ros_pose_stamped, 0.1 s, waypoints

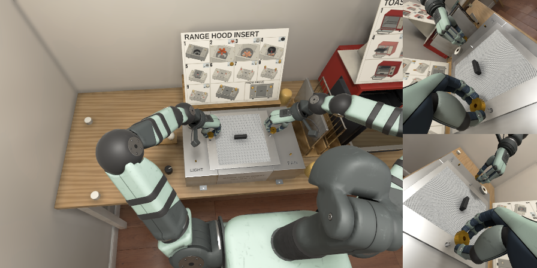R 463 -123 183, 2 1 -100, 25 97 1, 18, tips 12 23 105, 20 55 105, 5 53 106, -8 36 47. L 459 119 182, -1 1 -100, -35 94 1, 18, tips 12 -23 104, 20 -53 106, 6 -54 105, -8 -36 47. Base. Camera 23 198 975, 48 -5 -87, -8 -100 1
right_pose: {position: {x: 0.4628, y: -0.1234, z: 0.1826}, orientation: {x: 0.125, y: 0.992, z: 0.005, w: 0.007}}
right_gripper: {position: 0.0177}
right_thumb: {thumb_x: 0.0123, thumb_y: 0.0233, thumb_z: 0.1046}
right_index: {index_x: 0.0199, index_y: 0.0545, index_z: 0.1049}
right_middle: {middle_x: 0.0054, middle_y: 0.0527, middle_z: 0.1058}
right_ring: {ring_x: -0.0084, ring_y: 0.0357, ring_z: 0.0472}
left_pose: {position: {x: 0.4585, y: 0.1187, z: 0.1825}, orientation: {x: 0.179, y: -0.984, z: -0.004, w: 0.004}}
left_gripper: {position: 0.0183}
left_thumb: {thumb_x: 0.0124, thumb_y: -0.0226, thumb_z: 0.1043}
left_index: {index_x: 0.0197, index_y: -0.0533, index_z: 0.1056}
left_middle: {middle_x: 0.0056, middle_y: -0.0536, middle_z: 0.1050}
left_ring: {ring_x: -0.0082, ring_y: -0.0356, ring_z: 0.0466}
base: {forward: 0.0000, left: 0.0000, turn_left: 0.000}

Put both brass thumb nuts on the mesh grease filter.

right_pose: {position: {x: 0.4624, y: -0.1227, z: 0.1833}, orientation: {x: 0.133, y: 0.991, z: 0.005, w: 0.003}}
right_gripper: {position: 0.0036}
right_thumb: {thumb_x: 0.0123, thumb_y: 0.0384, thumb_z: 0.1005}
right_index: {index_x: 0.0190, index_y: 0.0482, index_z: 0.1032}
right_middle: {middle_x: 0.0050, middle_y: 0.0440, middle_z: 0.1024}
right_ring: {ring_x: -0.0084, ring_y: 0.0350, ring_z: 0.0474}
left_pose: {position: {x: 0.4594, y: 0.1177, z: 0.1820}, orientation: {x: 0.177, y: -0.984, z: -0.006, w: 0.002}}
left_gripper: {position: 0.0042}
left_thumb: {thumb_x: 0.0143, thumb_y: -0.0370, thumb_z: 0.1004}
left_index: {index_x: 0.0190, index_y: -0.0453, index_z: 0.1036}
left_middle: {middle_x: 0.0052, middle_y: -0.0492, middle_z: 0.1028}
left_ring: {ring_x: -0.0081, ring_y: -0.0347, ring_z: 0.0473}
base: {forward: 0.0001, left: -0.0005, turn_left: -0.001}
